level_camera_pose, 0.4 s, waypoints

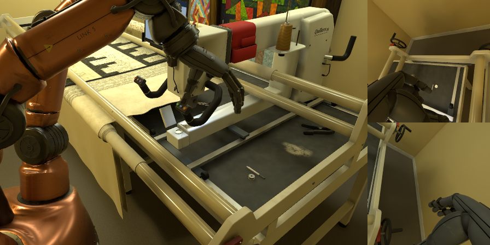R 48 243 469, 0 100 0, 99 0 -13, 81, tips 13 -10 103, 18 89 104, 3 90 105, -11 90 102. L -12 257 743, -23 97 -12, -97 -24 -5, 30, tips 13 -10 105, 13 -69 105, 5 -36 63, -8 -34 56. Camera 800, 0 52 85, 100 1 0
R512561367500600500599500487081t500500500i500500500m500500500r500500500 L497564436477597488403476495030t500500500i500500500m500500500r500500500

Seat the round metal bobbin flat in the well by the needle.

L511585432480596479405475479031t500501500i500499500
